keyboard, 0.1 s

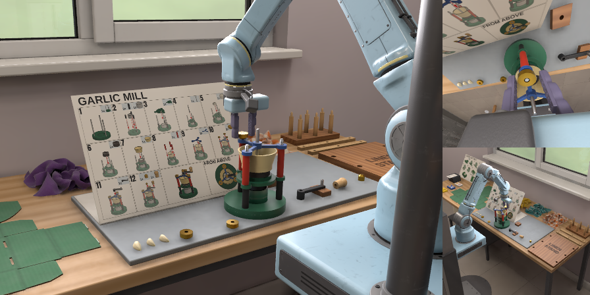R 42 305 1141, 0 100 0, 86 0 50, 35. Base. Camera 1252, 0 29 96, 100 -1 0

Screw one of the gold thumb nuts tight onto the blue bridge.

> d3 s2 q12
